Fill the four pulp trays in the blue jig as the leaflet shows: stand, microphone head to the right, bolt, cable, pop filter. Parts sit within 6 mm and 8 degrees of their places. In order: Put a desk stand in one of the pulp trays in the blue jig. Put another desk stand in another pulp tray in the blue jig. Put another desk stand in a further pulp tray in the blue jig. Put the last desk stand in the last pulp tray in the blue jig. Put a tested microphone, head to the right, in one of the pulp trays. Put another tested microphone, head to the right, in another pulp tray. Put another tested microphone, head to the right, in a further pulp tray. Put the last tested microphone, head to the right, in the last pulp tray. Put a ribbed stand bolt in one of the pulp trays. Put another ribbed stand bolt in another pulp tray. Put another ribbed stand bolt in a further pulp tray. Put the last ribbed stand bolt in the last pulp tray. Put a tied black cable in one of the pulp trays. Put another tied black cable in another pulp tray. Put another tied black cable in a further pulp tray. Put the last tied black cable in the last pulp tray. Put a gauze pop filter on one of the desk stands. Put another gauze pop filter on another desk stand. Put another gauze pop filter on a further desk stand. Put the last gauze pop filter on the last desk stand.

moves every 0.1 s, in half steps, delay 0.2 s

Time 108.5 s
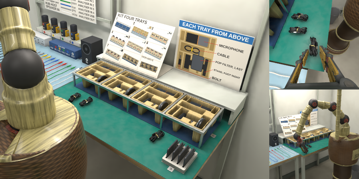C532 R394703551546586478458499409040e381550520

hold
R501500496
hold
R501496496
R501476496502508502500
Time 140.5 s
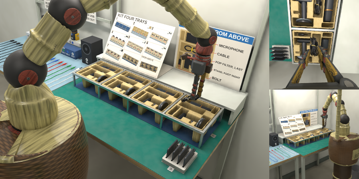C532 R579666507499600501557500582030e499536471

hold
hold
R496494499500500500500
R496504499500502500500
R495526505500508500500
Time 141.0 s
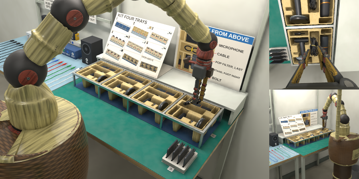C532 R580670507500600500561500579030e502539471

R492548509500512500500
R494554509500510500500
R495544503500504500512
R498522500
hold
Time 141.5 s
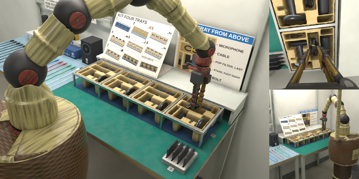C532 R580680509500600500566500575030e504545473

hold
hold
hold
R498490500502498500500
R496468499504490503500
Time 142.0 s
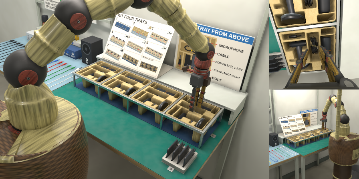C532 R580682508500600500566500575042e505547474

R496436499507478507500
R494402497510462514500
R491388492511448520500
R487398484510440526500
R478430476509434530540
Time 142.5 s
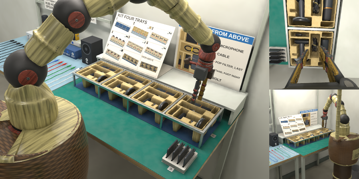C532 R579669508493600505551500586042e504542471

R473464469507432532540
R470490462503432533540
R466510458497434532540
R465522456495434532540
R463528453491432531540
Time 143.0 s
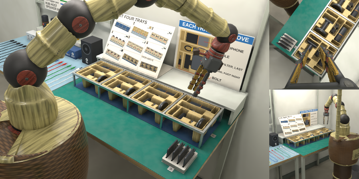C532 R574657501466594499496500600047e508544468

R463528453487432530537
R465526454483432528500
R466526452480432525500
R466526452478432523500
R467526452474432520500
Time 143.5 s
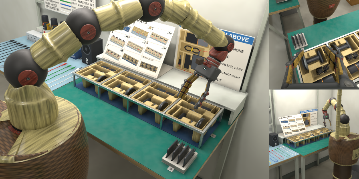C532 R567664490453582466441499581089e513557474

R469526452473432518500
R469526454469432513500
R469526454470432509500
R469524454468432507500
R471524455467432505500
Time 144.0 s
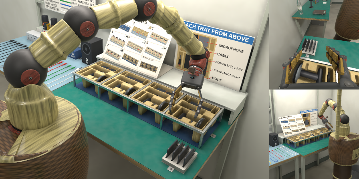C532 R559671478473563427406500534095e508561485

R473526457468432499500
R473526457468432495500
R471526457469432493500
R471526457469432489500
R470526459472432487500
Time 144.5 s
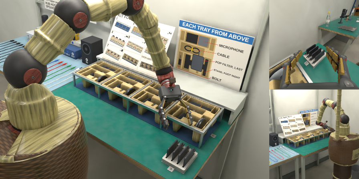C532 R553678466522540411403501476095e497559494

R472526461474434484500
R474526463477438482500
R479520470482452485500
R485514481489466490500
R493506493495482493500
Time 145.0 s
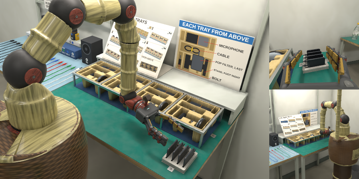C532 R547684457567517428427500432095e491568499

R495502495498494498500
hold
hold
hold
hold
